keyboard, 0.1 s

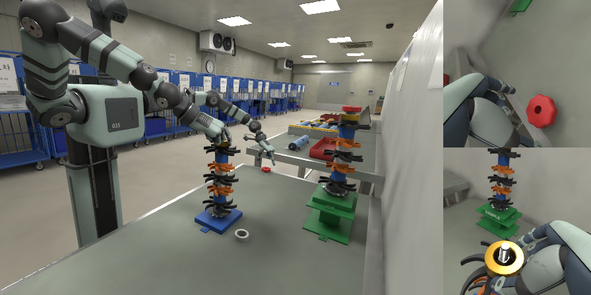R 0 160 633, 28 79 55, 89 2 -46, 31, tips 14 11 105, 13 70 105, 5 38 53, -8 36 47. L 254 381 1099, -1 100 -1, -74 0 67, 61, tips 13 11 103, 13 -89 104, 5 -37 62, -8 -33 55. Base. Camera 437, 1 27 96, 100 -4 0

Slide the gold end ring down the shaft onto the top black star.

R> a10 r1 s15 z2 thumb 0 -3 0 index 0 1 0 middle 0 0 1 ring 0 -1 1
